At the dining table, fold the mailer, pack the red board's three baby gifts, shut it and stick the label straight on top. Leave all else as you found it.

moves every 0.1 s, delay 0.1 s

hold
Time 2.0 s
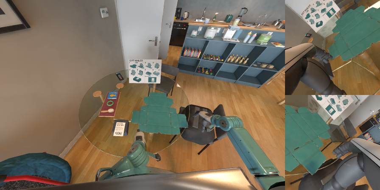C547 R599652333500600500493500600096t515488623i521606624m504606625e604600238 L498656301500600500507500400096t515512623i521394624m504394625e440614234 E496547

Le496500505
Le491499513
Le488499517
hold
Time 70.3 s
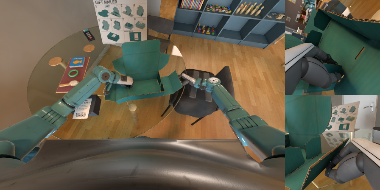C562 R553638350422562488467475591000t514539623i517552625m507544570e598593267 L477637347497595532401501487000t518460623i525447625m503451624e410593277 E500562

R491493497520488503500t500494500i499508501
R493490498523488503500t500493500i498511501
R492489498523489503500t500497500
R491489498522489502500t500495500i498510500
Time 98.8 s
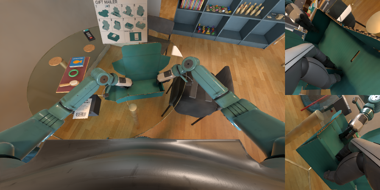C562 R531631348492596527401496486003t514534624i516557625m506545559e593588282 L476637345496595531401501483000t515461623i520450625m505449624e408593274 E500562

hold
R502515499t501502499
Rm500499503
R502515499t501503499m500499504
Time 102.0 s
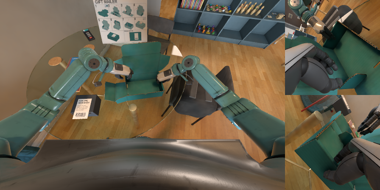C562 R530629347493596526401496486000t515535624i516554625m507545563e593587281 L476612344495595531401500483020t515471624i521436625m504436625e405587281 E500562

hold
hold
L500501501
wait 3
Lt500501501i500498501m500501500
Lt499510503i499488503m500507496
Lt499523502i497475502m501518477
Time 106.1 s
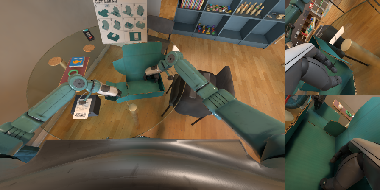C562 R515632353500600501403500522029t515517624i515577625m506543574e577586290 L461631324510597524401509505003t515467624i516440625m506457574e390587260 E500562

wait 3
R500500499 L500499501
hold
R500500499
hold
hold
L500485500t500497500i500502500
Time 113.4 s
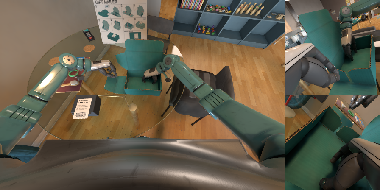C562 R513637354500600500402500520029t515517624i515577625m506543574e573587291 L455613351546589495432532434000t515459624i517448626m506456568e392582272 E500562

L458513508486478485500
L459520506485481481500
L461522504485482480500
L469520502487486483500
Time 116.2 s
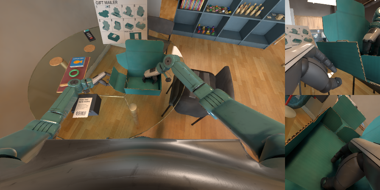C562 R513637354500600501402500520027t514521624i514580625m506543574e573587292 L453633353578563500467541415009t514470624i515436625m506456575e405596266 E500562

Rt501498500i501501500 Li499494500
Rt500498500i500499500
Rt500497500i500498500 L499501502t500499500i499498500
Ri500498500 L499498502i500500501
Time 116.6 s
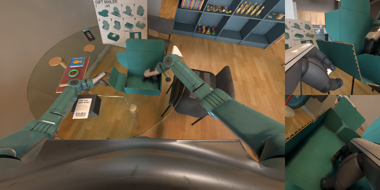C562 R513637354500600501402500520028t515519624i515580625m506543574e573587292 L453634352578563499469538413013t515472624i515431625m506456575e405596265 E500562

Rt500498500i500497500 L499494502
Rt500498500 L500491502i500502500
Ri500498500 L501494501i500502500
Li500502500
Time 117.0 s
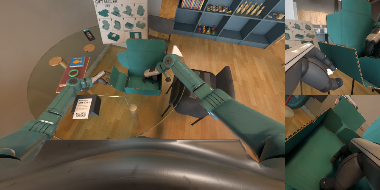C562 R513637354500600501402500520030t515516624i515578625m506543574e573587291 L453631353578563499469538413011t515471624i515433625m506456574e404595265 E500562

Li500502500
Ri500498500
Ri500499500 L500500500i500502500
Rt500504500i500496500m500500499
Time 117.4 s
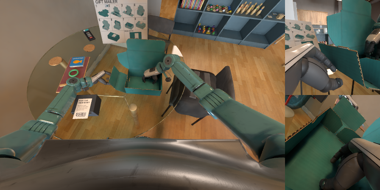C562 R513637354500600501402500520030t515515624i515577625m506543574e573587291 L453631353578563499469538413010t515471624i515435626m506456574e404595265 E500562

R501505499t501507500i501494500m500500497 L499501502499502504500t500498500i500502500
R501507499 L497504504497504511500t500493498i501506498m500500499
R501511499m500500497 L496508505494502513500t501486496i502513496m500500497
R501514499t500504500i500499500m500500497 L498513504492496510500t502478492i504520492
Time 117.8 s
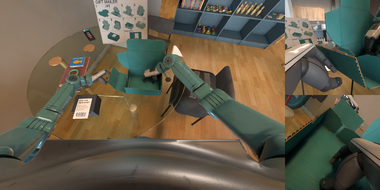C562 R513637355500600501402499520027t515517624i516574625m506544571e573587291 L452633354570571494462530412000t515464623i516442624m506456573e401592268 E500562

R502515499t500503500 L504514503493494506500t503478491i504520491m500500497
Ri500501500m500500499 L512510501497496502500t502484493m500500497
Rt500503500m500500501 L514502500505502500500t501492497i501507497m500500497
Ri499502500m500500502 L510497498513509499500t501499499i501501500
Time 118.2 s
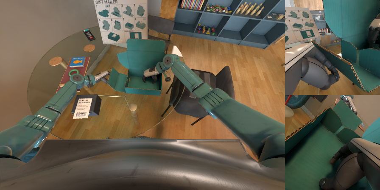C562 R513637355500600501402500520028t516516624i516573625m506544569e573587292 L455636354567574495465526410000t515458621i517448622m506456569e402593268 E500562

Rt499502500m500500502 L507492498518514499500t500501500i500499501
Rm500500502 L507490498519515499500t500505501i500494502m500500502
Ri499503500 L508488499519514500500t499512503i498488503m500499503
Rm500500501 L508489499519513500500t499510503i498489503m500499503
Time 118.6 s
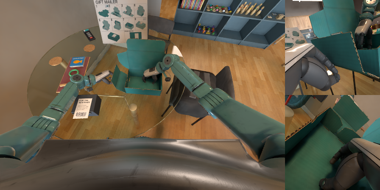C562 R513637355500600501402500520028t515516624i516573625m506543572e573587292 L458632353567574502449548429000t515463622i517442624m506456570e406595269 E500562

Rm500500501 L509490500518512501500t500511502i498486502m500500502
L509491500517512501500t501504501i499491501m500500502
L509491500516511500500t500506500i499489500
L509491501516510498500t500502500i500494500m500501501
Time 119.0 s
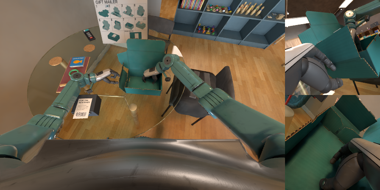C562 R513637355500600501402500520028t515516624i516574625m506543573e572586292 L462628353567573509438563453015t515473624i515430626m507455573e409595271 E500562

L510490502516510496500t500505500i500491500m500501501
L513487502516510495500t500502500i500495500
L516488502516510495500t500505500i500493499
Rm500500501 L517491502517510495500t500503500i500497499
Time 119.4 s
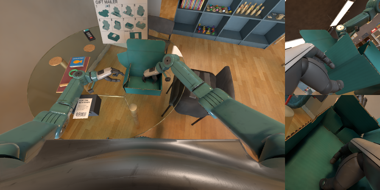C562 R513637355500600501402500520028t515516624i516574624m506543573e572586292 L467622353574565516438576479022t515477624i515423625m507456574e414595276 E500562

L517493503517510497500t500503500
L516495503515511501500t500501500i500498500
L513498502511509510500i500503501
L510501502506504519500t500499500e488494502
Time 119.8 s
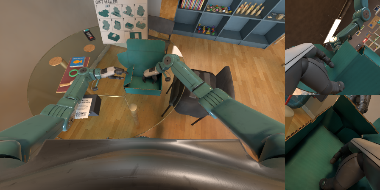C562 R513637355500600501402500520028t515516624i516574624m506543573e572586292 L474619354575563519435576505025t515479624i515422625m507456574e418593282 E500562

L508503501503501525500i500504500
L508504501502500526500i500502500
L507506501501500525500t501492499i502509499m500500499
L506506501501499523500t501484497i502517497m500500497
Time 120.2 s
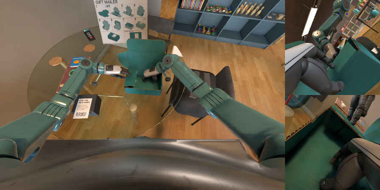C562 R513637355500600501402500520028t515516624i516574624m506543573e572586292 L476621354548585522412547509021t515477624i515425626m507456574e412590282 E500562

L504507501501499519500t502480495i503522495
L503508501501500514500t502481494i503521494m500500497
L501508501501501511500t502490497i502510497m500500497
L501508501500501508500t502490498i501508498m500500497
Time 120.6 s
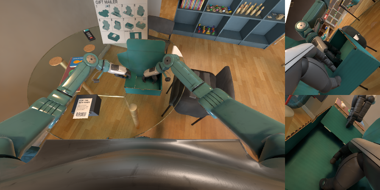C562 R513637355501600501402500520028t515516624i516574624m506543573e572586292 L476624354527593524404526509002t515465621i517439623m507456570e411587285 E500562

L501508501500500504500m500500497
L500509500499500500500t502490498i501510498m500500497
L499508500499500498500t502488497i501511497m500499498
L499508500499501498500t502487496i501512496
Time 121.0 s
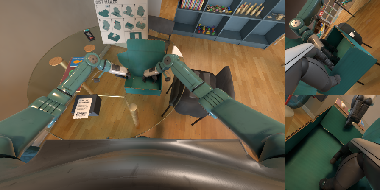C562 R513637355501600501402500520028t515516624i515574624m506543573e572586292 L476625354525594525403523509000t515462622i517440624m507456566e411587285 E500562

L499508501499501498500t503486495i502515495m500500499
L500508501t504486495i503516494
Ri500502501 L500508501499500500500t504485495i503518494m500500499
hold
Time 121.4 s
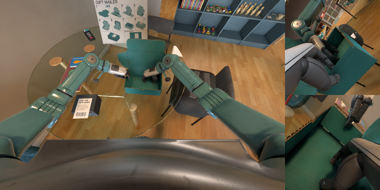C562 R513637355500600501402500520028t515516624i516574625m506543573e572587292 L475625354526593525404525509000t515461622i517440624m507456565e411587285 E500562

Lt503485494i502519493
L504509500499500502500t502493498i501509497
L508510499499500504500t500499500i501501500
L509512499500500507500t501500500i501500500
L507514499500500511500i501499500
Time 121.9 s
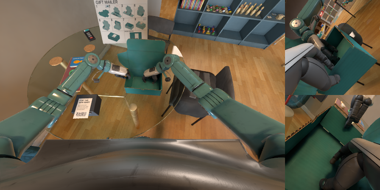C562 R513637355500600501402500520028t515516624i516573625m506543573e573587292 L476626354522594525403521509002t514465623i517439624m507456565e411587285 E500562

L504511500500500513500
L503510500500500514500
L502509501500500511500t502493498
Lt502492498i500504499
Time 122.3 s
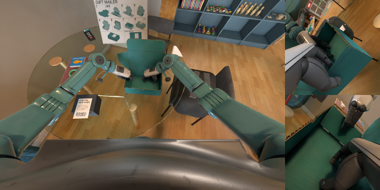C562 R513637355500600501402500520028t515516624i516573625m506543573e572587292 L477628354504596527400502509006t514467623i517435625m507456565e413585288 E500562

Lt502496500i499503500m499501509
L500506500499501500500t503487496i501513496m500501507
Lt504477492i503522492m500500502
Lt504474489i504524490m500500497
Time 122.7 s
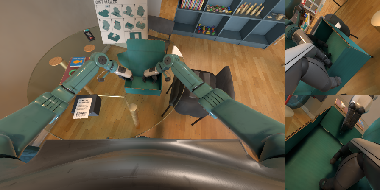C562 R513637355500600501402500520028t515516624i516574625m506543573e572587292 L477629354502596527400500509005t514467624i516436625m506457570e413585288 E500562

Lm500500497
Lm500500497
L500506499499501499500m500500497
L499506499498501496500t502476490i499523490m500500497
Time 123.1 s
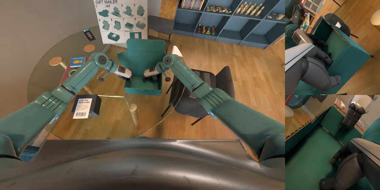C562 R513637355500600501402500520028t516516624i516573625m506543573e573587292 L477629354502596527400500508002t516465623i521438625m506456566e413585288 E500562

L499505499498501492500
L498504499498501490500t503477491m500499498
L498504501498500491500
hold
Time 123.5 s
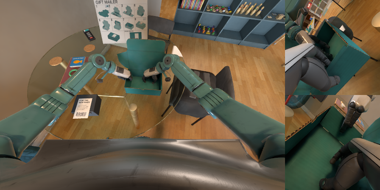C562 R513637355500600501402500520028t516516624i516573625m506543573e573587292 L476629354513596526401511509002t513463622i515437624m506456563e412587286 E500562

hold
L502507501500501503500
L502510501500501506500
L502512501500500507500
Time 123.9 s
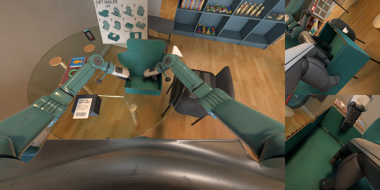C562 R513637355500600501402500520028t515516624i516573625m506543573e573587292 L476629354512596526401510509002t513463622i515437624m506455562e412586286 E500562

L502515501499500505500
L501517501499500503500
L501518500
L501518500
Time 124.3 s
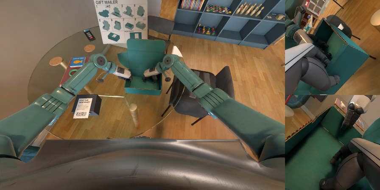C562 R513637355500600501402500520028t515516624i515574625m506543573e572587293 L476630354506596528400504509001t513463622i516439624m506455561e412586287 E500562

hold
hold
hold
hold
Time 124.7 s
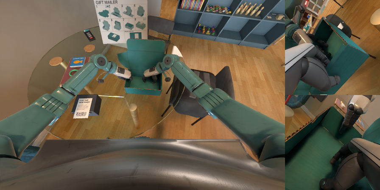C562 R513637355500600501402500520028t515516624i515574625m506543573e572587293 L476630354505596528400503508001t513464623i516440623m506454560e413586287 E500562

L501516500497501498500t503484494i502514495m500500502
L501516500497501496500t501495499i501504499m500500501
L502516500498501496500t500501500i500499500
L502516500498501497500i500498500
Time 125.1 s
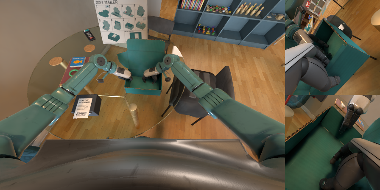C562 R513637355500600501402500520028t515516624i515574625m506543573e572587292 L477630354509596527401507509004t513466623i516441623m506454559e413587287 E500562

hold
L500516500m500500502
Lt501496499m500500504
Lt501495499
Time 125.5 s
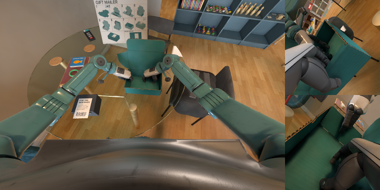C562 R513637355500600501402500520028t515516624i515574625m506543573e572587292 L477631354511596527401508509008t513470624i516438623m506455558e413587287 E500562

Lt501494498m500500505
Lt503497500i500496502m500501517
Lt503494499i500500501m500501514
Lt503492499i500503500m500500509
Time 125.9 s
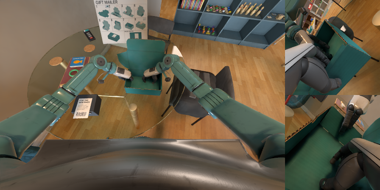C562 R513637355500600501402500520028t515516624i515574625m506543573e572587293 L477630354511596527401509509009t513470624i516436625m506456560e413587287 E500562

Lt502493499i500503499m500499505
Lt502494499
Lt502496499i500499500m500501506
Lt502497500i500498501m500501507
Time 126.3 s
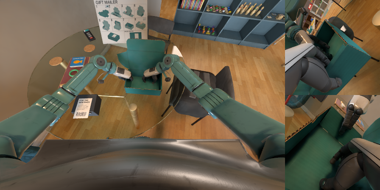C562 R513637355500600501402500520028t515516624i515574625m506543573e572587292 L477630354511596527401508509009t514470624i516438624m506455560e413587287 E500562

Lm500501508
Lt502497500i500499500m500502509
Lt501497500m500502510
Lt501498499i500499500m500501510
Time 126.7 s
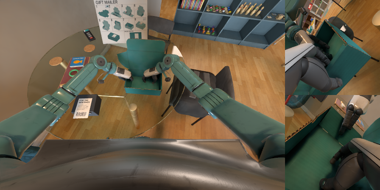C562 R513637355500600501402500520028t515516624i515574625m506543573e572587292 L477631354511596527401508509010t514471625i516435625m506456561e413587287 E500562

Lt501501500m500501510
Lm500500511
Lt501499499i499499500m500500515
L499512500498500501500t501499499i499501500m500500511
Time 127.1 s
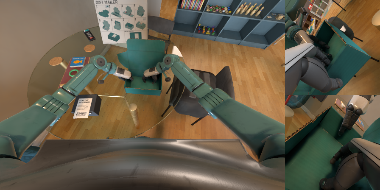C562 R513637355500600501402500520028t515516624i515574625m506543573e572587292 L477631354511596527401509510011t514472625i516434625m507457563e413587287 E500562

L499507500498500503500t501499500m499499512
L500504501498500506500i500501500m499498511
L501502501499500507500t500501500m499497513
L501503501499500505500t500495500i501505500m500498507
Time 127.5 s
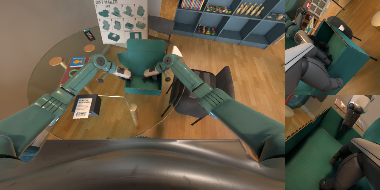C562 R513637355500600501402500520028t515516624i516574625m506543573e573587292 L477629354505596527400503509010t515471624i515435625m506458570e413586288 E500562

L501504501m500499504
L500505501499501501500i500505500m500499502
Lt500494498i500505498
L499504501499501497500t501484494i502514495m500500498
